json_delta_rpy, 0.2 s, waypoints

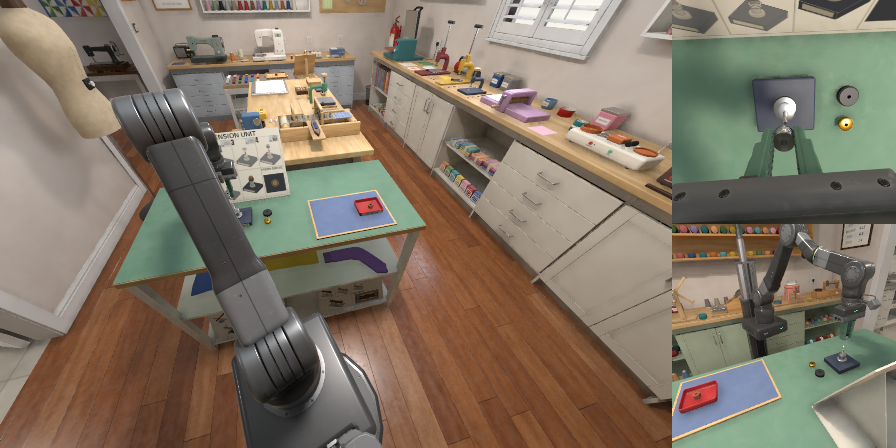R 695 5 141, 0 0 -100, -20 -98 0, 21. Base. Camera -96 -38 675, 61 -33 -72, -47 -88 0

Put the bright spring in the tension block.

{"arm": {"position": {"x": 0.5, "y": -0.7, "z": -15.8}, "grip": 0.16}, "base": {"forward": -0.2, "left": 0.2, "turn_left": 0.0}}
